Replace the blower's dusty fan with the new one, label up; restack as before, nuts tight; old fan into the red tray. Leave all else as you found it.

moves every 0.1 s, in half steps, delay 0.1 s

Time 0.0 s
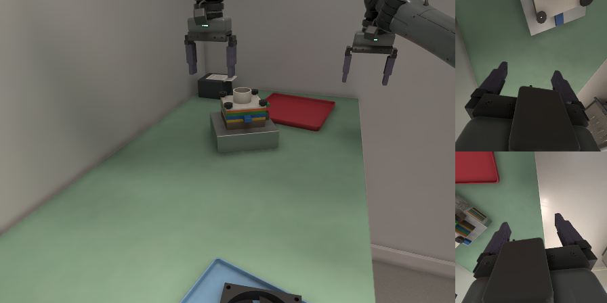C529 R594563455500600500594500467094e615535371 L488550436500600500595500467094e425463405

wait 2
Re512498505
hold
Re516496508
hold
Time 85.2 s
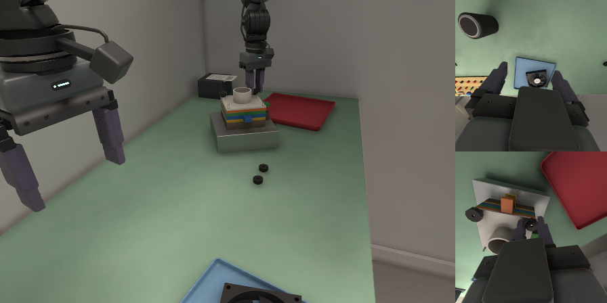C529 R519580489500600500584500554024e583480510 L456550321500600500552500585094e472463253

hold
R500500500500500500493
R500500500500476500504
R500500500500430500500
R500500500500400500500e493486504
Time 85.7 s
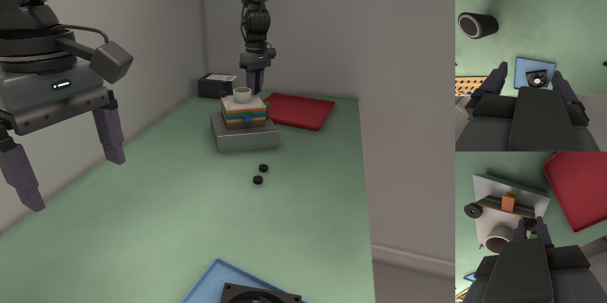C529 R519580489500600500568500573024e583480510 L456550321500600500552500585094e472463253

R500500500500392500500
R500500500500390500500
R500500500500390500500
R500500500500390500500
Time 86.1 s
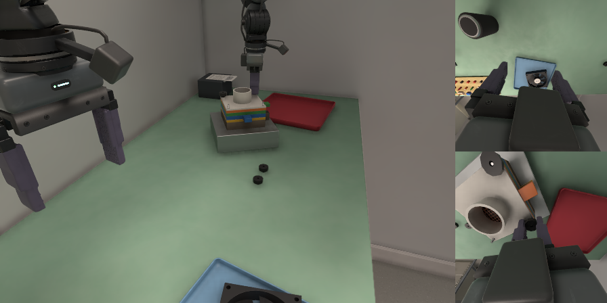C529 R519580489500600500491500600024e581478511 L456550320500600500552500585094e472463253

R500500500500390500500e495486503
R500500500500390500500
R500500500500390500500
R500500500500390500500
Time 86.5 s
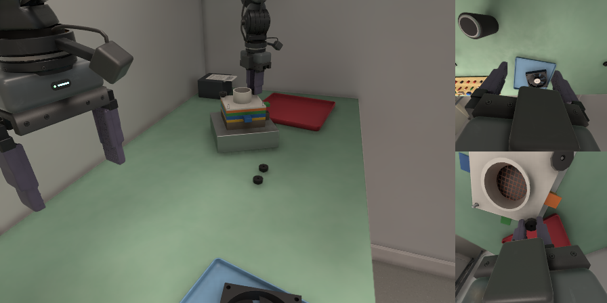C529 R519580489500600500420500559024e580475511 L456550321500600500552500585094e472463253

R500500500500390500500e490486502
R500500500500390500500
R500500500500390500500
R500500500500390502500
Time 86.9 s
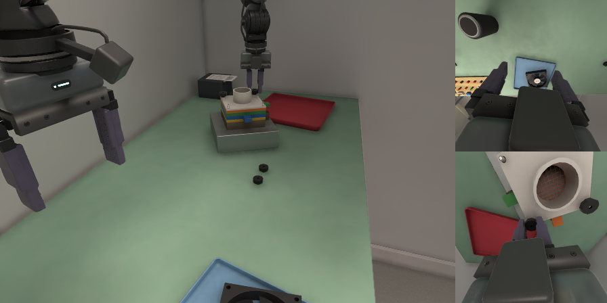C529 R519580489500600500402500479024e578473512 L456550321500600500552500585094e472463253

R500500500500390502500e492484502
R500500500500390500500
R500500500500390502500
R500500500500390502500
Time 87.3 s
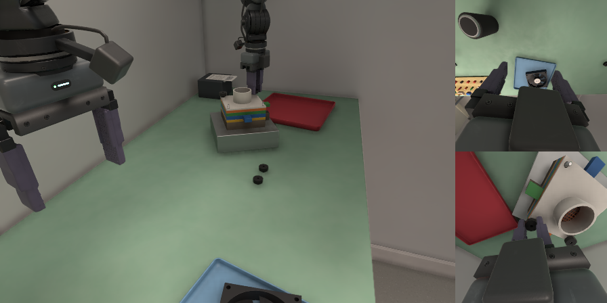C529 R519580489500600500451500413024e577470512 L456550320500600500552500585094e472463253

R500498500500390500500
R498498500500390500500e492484502
R498498500500390500500
R500498500500390500500
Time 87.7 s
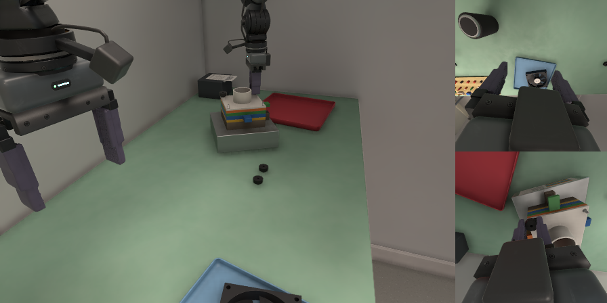C529 R519580489500600500543500409024e575468512 L456550321500600500552500585094e472463253

R500498498500390500500e490486500
R500498498500390500500
R500498498498390500500
R500498498498416500500
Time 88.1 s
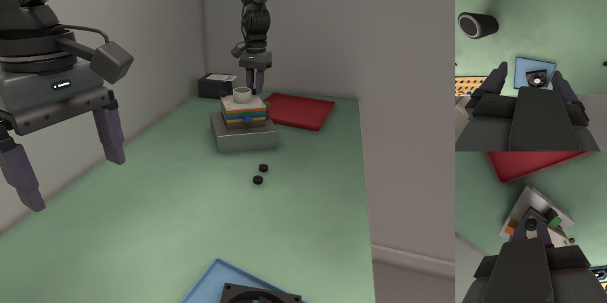C529 R519580489500600500595500469024e573465512 L456550321500600500552500585094e472463253

R500498498500460500500e492488500
hold
hold
R500498498498500500510
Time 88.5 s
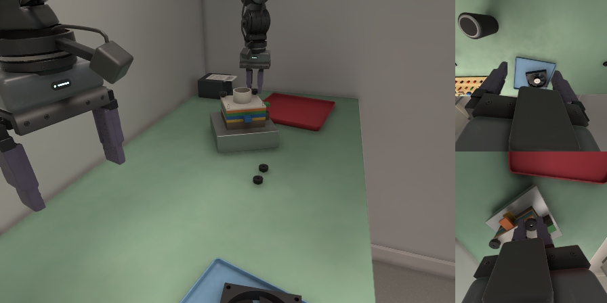C529 R519580489500600500598500479024e572464512 L456550321500600500552500585094e472463253

R500498498498500500507
hold
hold
R500500502500510500500
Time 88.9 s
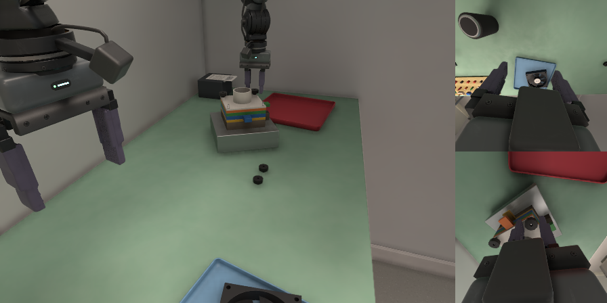C529 R519580489500600500598500478031e572463512 L456550321500600500552500585094e472463253

R500500502500550500500
R500502500500590500500
R500502500500608500500
R500500500500612500500
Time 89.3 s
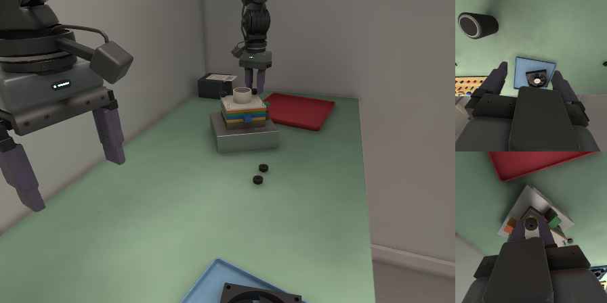C529 R519580489500600500571500429031e574466512 L456550320500600500552500585094e472463253

R500500500500612500500e508510500
R500500500500610500500
R500500500500610500500
R502500501500612498500
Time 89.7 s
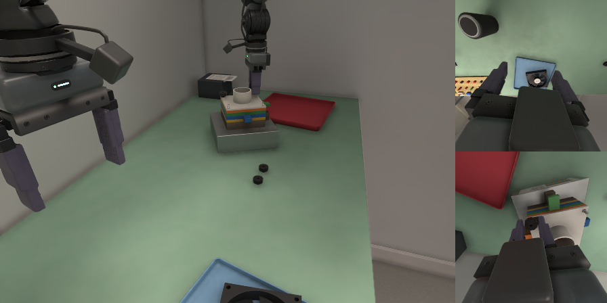C529 R519580489500600500493500400031e576469512 L456550320500600500552500585094e472463253

R500500500500612500500e506510499
R500500500500612500500
R500500500500612500500
R500500500500610500500
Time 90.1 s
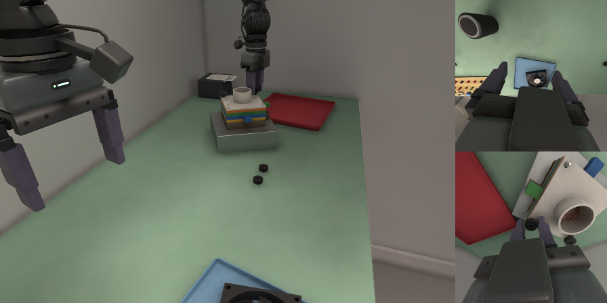C529 R519580489500600500414500449031e578472512 L456550321500600500552500585094e472463253

R500500500500610500500e502504500
R500500500500612500500
R500500500500612500500
R502500500500612498500
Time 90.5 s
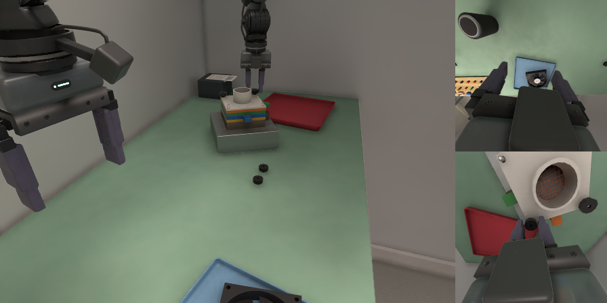C529 R519580489500600500405500532031e579474512 L456550320500600500552500585094e472463253

R500500500500610500500
R498500500500610500500
R500500500498612500500e504504499
R500500500500612500500
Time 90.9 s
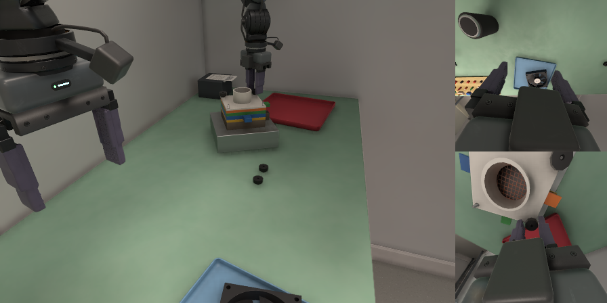C529 R519580489500600500452500588031e581476511 L456550320500600500552500585094e472463253

R500500500500612500500
R500502498500604500500
R500500500500564500500
hold
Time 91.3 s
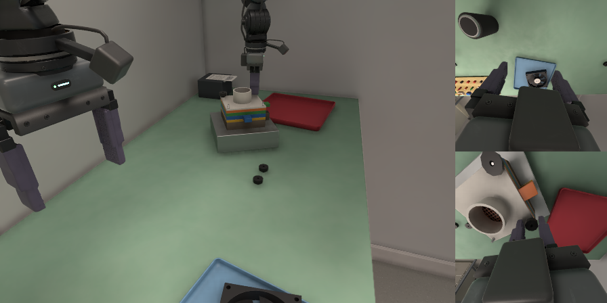C529 R519580489500600500520500598031e582478511 L456550320500600500552500585094e472463253

hold
hold
R500500500500500500489
hold
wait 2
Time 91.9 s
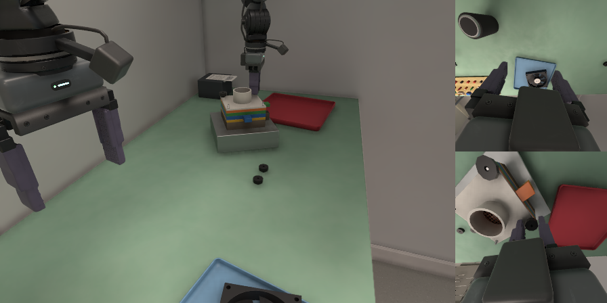C529 R519580489500600500521500598024e582478511 L456550321500600500552500585094e472463253

hold
R500500500500500500493
R500500500500474500500
R500500500500428500500e494492501
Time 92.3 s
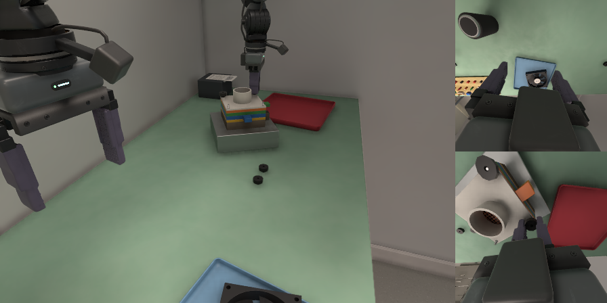C529 R519580489500600500505500600024e582478511 L456550321500600500552500585094e472463253

R500500500500400500500
R500500500500392500500
R500500500500388500500e492488502
R500500500500388500500
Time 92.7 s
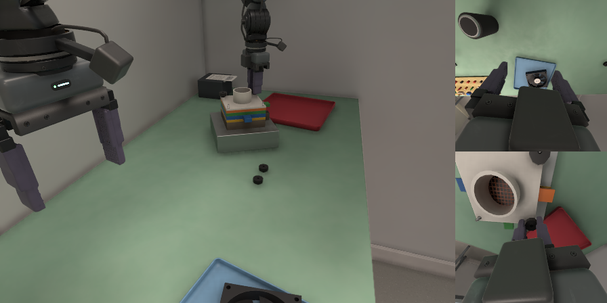C529 R519580489500600500437500578024e581476511 L456550321500600500552500585094e472463253

R500500500500388500500
R500500500500388500500
R500500500500388500500e490486502
R500500500500390500500
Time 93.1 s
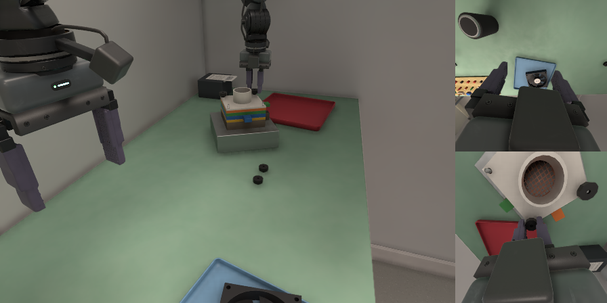C529 R519580489500600500400500503024e579473512 L456550321500600500552500585094e472463253

R500500500500390500500
R500500500500388500500
R500500500500388502500e492484502
R500500500500388502500
